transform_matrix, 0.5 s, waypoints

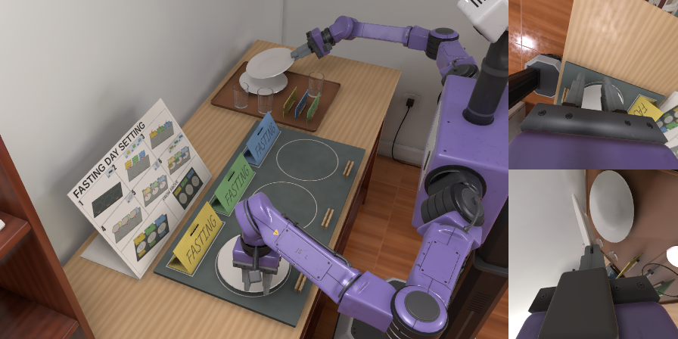R 635 -538 149, 79 30 -53, -50 -19 -85, 4. L 427 447 164, -5 10 -99, 99 11 -3, 32. Base. Camera 228 1014 1094, 25 -68 -69, -94 -34 0
right matrix: 0.349 -0.497 0.795 0.635 -0.937 -0.187 0.295 -0.538 0.002 -0.848 -0.531 0.149; gripper: 0.004
left matrix: -0.105 0.993 -0.045 0.427 0.989 0.109 0.101 0.447 0.105 -0.034 -0.994 0.164; gripper: 0.032
base: 0.000 0.000 0.000

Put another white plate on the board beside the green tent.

right matrix: 0.522 -0.447 0.726 0.596 -0.853 -0.275 0.443 -0.425 0.002 -0.851 -0.525 0.217; gripper: 0.000
left matrix: -0.105 0.994 -0.044 0.426 0.989 0.109 0.100 0.448 0.104 -0.033 -0.994 0.164
